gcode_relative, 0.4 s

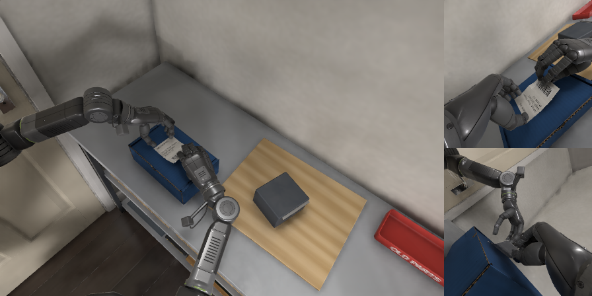R 634 73 115, 35 82 -45, 0 48 87, 0, tips 15 43 125, 21 53 125, 3 53 124, -12 56 121, -27 50 109. L 629 161 125, 7 -21 -97, -95 27 -13, 42, tips 15 -19 124, 21 -75 125, 4 -75 125, -12 -76 121, -28 -77 110. Base. Camera 311 -314 856, 46 35 -81, 65 -76 4

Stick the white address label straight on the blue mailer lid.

T2 G91 G1 X4.0 Y-9.3 Z-21.8 A-1.8 B3.7 C-3.7 S41.1
